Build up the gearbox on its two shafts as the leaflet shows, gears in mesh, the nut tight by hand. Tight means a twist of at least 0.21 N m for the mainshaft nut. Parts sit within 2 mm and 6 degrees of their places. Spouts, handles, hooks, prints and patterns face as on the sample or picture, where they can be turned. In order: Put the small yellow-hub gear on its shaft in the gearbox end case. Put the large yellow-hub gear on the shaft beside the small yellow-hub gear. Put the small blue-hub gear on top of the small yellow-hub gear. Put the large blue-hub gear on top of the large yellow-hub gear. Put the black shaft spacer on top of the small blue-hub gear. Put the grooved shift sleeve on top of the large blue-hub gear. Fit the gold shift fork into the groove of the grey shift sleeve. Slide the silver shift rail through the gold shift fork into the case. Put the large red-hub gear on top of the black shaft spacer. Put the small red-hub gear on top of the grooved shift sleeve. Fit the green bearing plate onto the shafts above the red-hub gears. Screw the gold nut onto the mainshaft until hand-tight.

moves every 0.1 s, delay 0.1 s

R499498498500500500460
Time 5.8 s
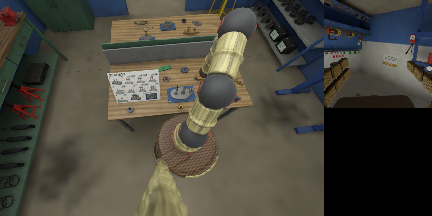C569 R632678345585513449550513586132e561571346

R497499498501501501460
R494499499504502501460
R488500500507504502500
R481501499509506504500
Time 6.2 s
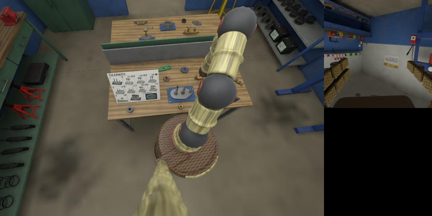C569 R630679345584516448551511585131e560570346

R477502499512508505460
R474502500514509506460
R473502500515509507460
R472503500515510507460
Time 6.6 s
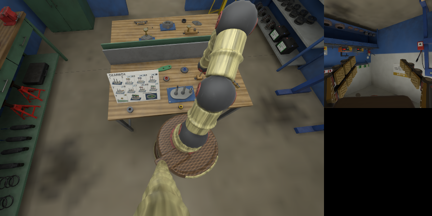C569 R620680345576532443560500580101e556564342

R472503500515510506460
R473503501515510506463
R472502501515510507500
R472502501515510507500
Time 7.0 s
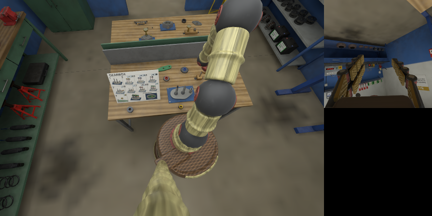C569 R608682346564551442571489569064e551557336

R472502500515510507500
R472503500515510507500
R472503500515510506500
R472502501515509506500
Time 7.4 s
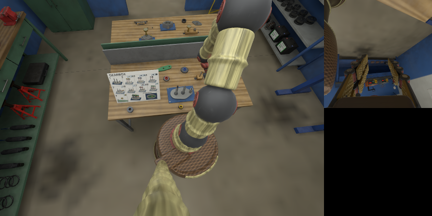C569 R596684347550569448582482555050e548549328

R472502501515509507500
R472503501515510507500
R472503501515510507500
R472502501515510507500
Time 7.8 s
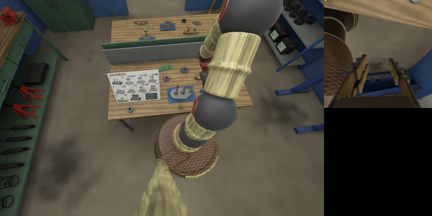C569 R584686349537583459590480539050e545543318

R472502501515510507500
R472502501514509507500
R472502501515509507500
R472503501515510507500
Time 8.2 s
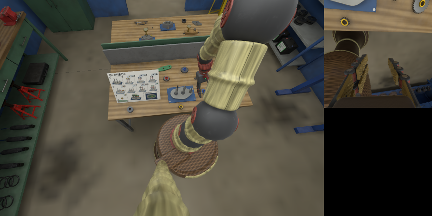C569 R572687350524594474596482522050e543539308

R472503501515510507500
R472502501515509506500
R472502501515509506500
R472502501515509507500
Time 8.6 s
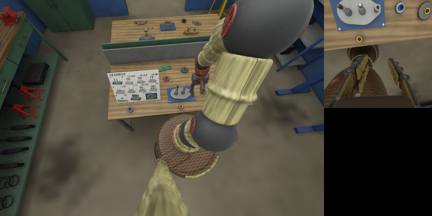C569 R560689351513599493599487504050e540535297

R474502501514509507500
R477501501513508506500
R481501501510506505500
R487500500507504504500
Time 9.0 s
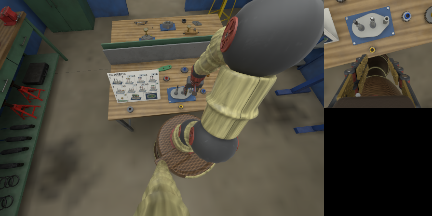C569 R549690353505599512599496490050e538534288

R493500499504503503500
hold
R500499499
hold
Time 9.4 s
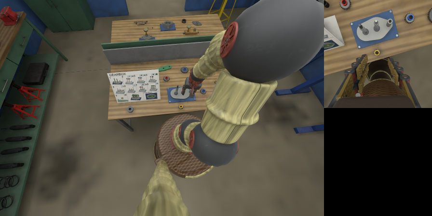C569 R546690353502599517599500486050e537534285

hold
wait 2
R501498498
hold
R501498498
